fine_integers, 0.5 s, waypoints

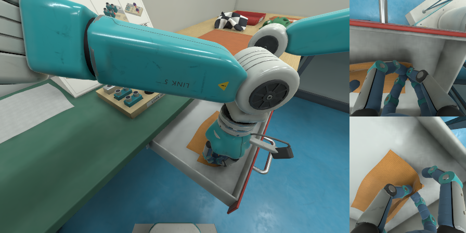R 457 -186 727, -5 5 -100, -68 -73 0, 0, tips 0 1 119, 40 0 123, 0 13 120, -75 0 122. L 311 -104 729, -3 2 -100, -97 -24 2, 0, tips 0 2 124, 11 0 115, 0 -5 123, -7 0 123. Base. Head 0 46. Camera 157 0 1038, 70 0 -72, 0 -100 0
45667,-18632,72722,-28939,11412,970,0,0,120,11923,3979,0,12299,0,1346,11955,-7501,0,12186,31124,-10382,72865,24679,-19411,-497,0,0,173,12437,1092,0,11536,0,-527,12347,-688,0,12285,0,0,0,1,8012

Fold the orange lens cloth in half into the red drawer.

45333,-19205,76268,-29181,10769,1010,0,0,1697,10645,4065,0,12310,0,-1129,10261,-7510,0,12179,31457,-9928,76143,23871,-20396,-501,0,0,-2539,10291,-12,0,10858,0,2776,9326,2557,0,9448,0,-2,4,-16,8014
